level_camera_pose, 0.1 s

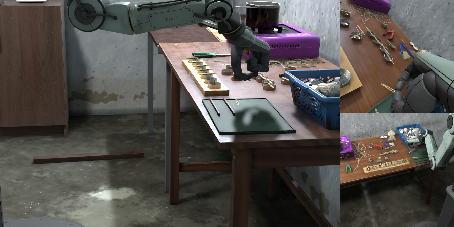R 226 416 1570, 4 100 2, 82 -4 57, 0, tips 22 46 129, 25 65 131, 8 53 85, -13 49 76. Camera 480, 0 31 95, 100 -1 0
R557604643504600502582496557000t500500500i500500500m500500500r500500500

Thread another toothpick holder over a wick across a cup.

R554604647503600503573496568000t500501499i500498499r500500501
